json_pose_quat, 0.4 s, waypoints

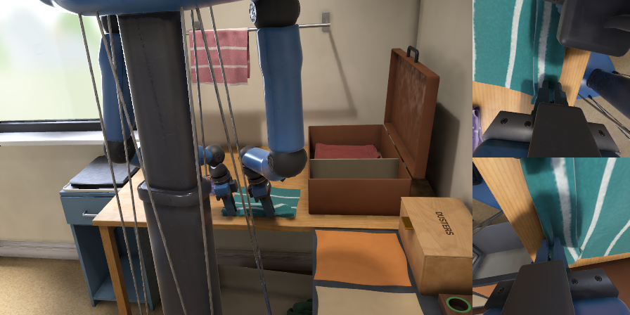R 298 -106 780, 9 -24 -97, 98 21 4, 12. L 273 30 780, 8 -18 -98, -98 -21 -4, 13. Base. Camera -895 -507 1516, 85 37 -38, 37 -93 -8
{"right": {"position": [0.298, -0.106, 0.780], "rotation": [0.113, 0.624, 0.770, -0.065], "gripper": 0.012}, "left": {"position": [0.273, 0.030, 0.780], "rotation": [0.047, 0.774, -0.626, 0.087], "gripper": 0.013}, "base": [0.000, 0.000, 0.000]}

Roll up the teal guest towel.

{"right": {"position": [0.298, -0.106, 0.781], "rotation": [0.113, 0.624, 0.770, -0.066], "gripper": 0.009}, "left": {"rotation": [0.048, 0.774, -0.625, 0.086], "gripper": 0.011}}
